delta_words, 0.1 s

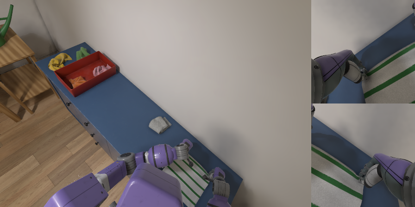R 512 985 133, 0 100 0, 68 0 74, 0, tips 16 38 123, 22 52 126, 4 51 125, -13 47 121. L 352 984 282, 0 100 0, -68 0 -73, 0, tips 14 -38 124, 21 -52 126, 3 -50 126, -13 -47 122. Base. Camera 1000, 14 83 53, 99 -16 0

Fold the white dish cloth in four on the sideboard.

R right 1 down 5 near 1 tipaway 0t504532484i497478489m501489495r500500500 L down 4 tipaway 0t505464482i498522490m503512493r500500500 B500500500
